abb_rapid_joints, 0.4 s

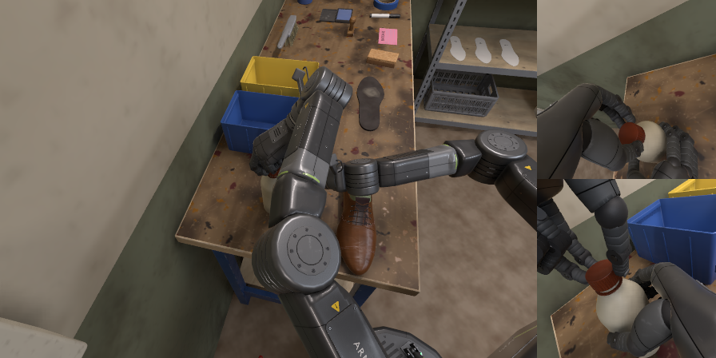R joints 90 20 -86 93 -146 44 -54, 607 110 91, 17 82 -54, 98 -20 1, 58, tips 16 11 124, 21 82 125, 4 85 125, -12 84 122, -28 78 109. L joints 120 3 -104 53 82 -112 114, 609 107 174, 1 1 -100, -28 -96 -1, 25, tips 19 -25 124, 23 -64 125, 5 -66 125, -10 -43 56, -22 -42 51. Torso joints 219. Camera 228 308 721, 52 -26 -81, -51 -86 -6
T_ROB_R: MoveAbsJ [89.9,20.2,-86.4,92.6,-145.6,44.0,-54.4], vmax, fine, tool0;
T_ROB_R: g_MoveTo 57.5;
T_ROB_R: Set_thumb [15.5,10.8,124.3];
T_ROB_R: Set_index [21.2,81.8,125.4];
T_ROB_R: Set_middle [4.3,84.8,125.2];
T_ROB_R: Set_ring [-12.3,83.5,121.5];
T_ROB_R: Set_little [-27.8,78.3,109.4];
T_ROB_L: MoveAbsJ [119.6,3.2,-103.9,53.1,81.7,-112.1,114.0], vmax, fine, tool0;
T_ROB_L: g_MoveTo 25.1;
T_ROB_L: Set_thumb [18.7,-25.1,124.1];
T_ROB_L: Set_index [23.3,-64.4,125.3];
T_ROB_L: Set_middle [4.9,-65.9,125.1];
T_ROB_L: Set_ring [-10.0,-43.1,55.7];
T_ROB_L: Set_little [-21.8,-41.8,50.8];
Set_torso [219.2];

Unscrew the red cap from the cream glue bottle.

T_ROB_R: MoveAbsJ [89.8,20.2,-86.4,92.4,-145.6,43.9,-54.3], vmax, fine, tool0;
T_ROB_R: g_MoveTo 42.8;
T_ROB_R: Set_thumb [16.7,51.7,113.4];
T_ROB_R: Set_index [20.1,58.9,121.3];
T_ROB_R: Set_middle [3.9,69.9,122.1];
T_ROB_R: Set_ring [-12.5,78.0,121.0];
T_ROB_R: Set_little [-27.7,78.2,109.4];
T_ROB_L: MoveAbsJ [121.0,12.3,-101.4,69.2,77.5,-101.4,100.0], vmax, fine, tool0;
T_ROB_L: g_MoveTo 31.2;
T_ROB_L: Set_thumb [20.4,-20.7,123.6];
T_ROB_L: Set_index [23.5,-69.7,124.8];
T_ROB_L: Set_middle [4.9,-70.8,124.6];
T_ROB_L: Set_ring [-10.0,-42.6,55.8];
T_ROB_L: Set_little [-21.3,-41.4,51.1];
